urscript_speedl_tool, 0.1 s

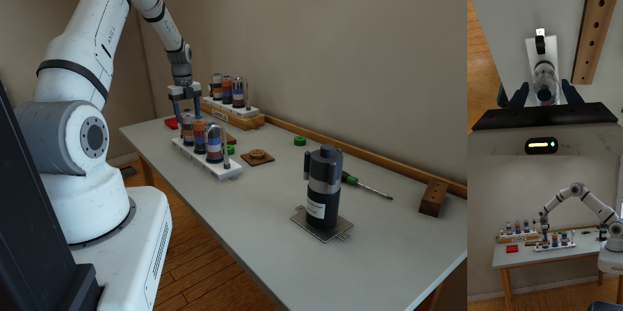R -189 332 1034, 0 100 0, 85 0 53, 67. Base. Camera 465, -3 44 90, 100 6 0

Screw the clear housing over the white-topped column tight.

speedl(in_tool([0.000, 0.000, 0.000, 0.02, -0.01, -1.97]), a=5)
rq_move(99)
set_base([0.000, 0.000, 0.00])
